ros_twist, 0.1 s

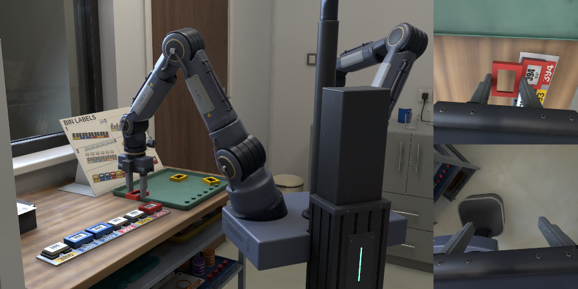R 337 -290 223, 0 0 -100, 0 -100 0, 110. L 317 451 63, 0 0 -100, -79 -61 0, 45. Base. Camera -1039 677 523, 92 -34 -22, -34 -94 0

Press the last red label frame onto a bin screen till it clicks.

right_twist: {linear: {x: 0.000, y: 0.000, z: 0.000}, angular: {x: 0.00, y: 0.00, z: 0.00}}
right_gripper: {position: 0.110}
left_twist: {linear: {x: -0.220, y: 0.145, z: 0.003}, angular: {x: 0.00, y: 0.01, z: -0.03}}
left_gripper: {position: 0.034}
cmd_vel: {linear: {x: 0.000, y: 0.000}, angular: {z: 0.00}}
